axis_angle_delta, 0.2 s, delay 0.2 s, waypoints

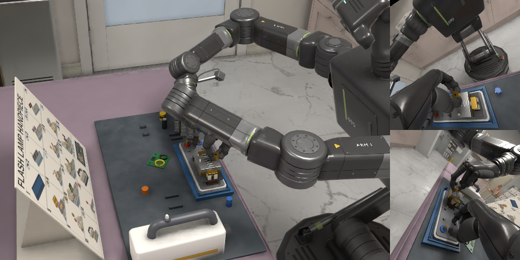R 524 -206 54, 7 26 -96, 21 94 27, 2, tips 15 34 124, 16 60 125, 7 43 74, -10 40 66, -21 39 59. L 505 -83 100, 0 -1 -100, 96 28 0, 10, tips 16 -35 124, 24 -58 125, 6 -62 126, -10 -43 56, -22 -41 51. Camera 922 868 950, -28 -75 -60, -94 33 3

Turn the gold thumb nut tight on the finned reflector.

right position: -0.1 0.0 -1.1; rotation: 0.08 0.87 0.48 0.7; gripper: 1.8; thumb: 0.0 -1.4 0.3; index: 0.0 0.0 0.0; middle: 0.0 0.0 0.0; ring: 0.0 0.1 -0.1; little: 0.0 0.0 0.0
left position: -0.1 -0.3 0.0; rotation: 0.02 0.11 0.99 5.1; gripper: 0.0; thumb: -0.2 -0.5 -0.1; index: -0.1 0.1 -0.1; middle: 0.0 0.4 -0.1; ring: 0.0 0.1 0.0; little: 0.0 0.0 0.0
